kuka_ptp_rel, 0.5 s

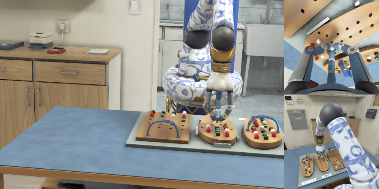R joints -20 40 -14 94 12 48 -117, 556 89 871, 1 0 -100, -47 88 0, 9, tips 0 -12 147, 12 7 147, -11 6 146. Torso joints 516. Base. Camera 1938 19 1269, -96 -13 -24, -14 99 3

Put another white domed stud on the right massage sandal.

PTP_REL {A1 0.48, A2 1.49, A3 0.56, A4 0.34, A5 0.26, A6 -1.85, A7 -0.29}
GRIP(0.0)
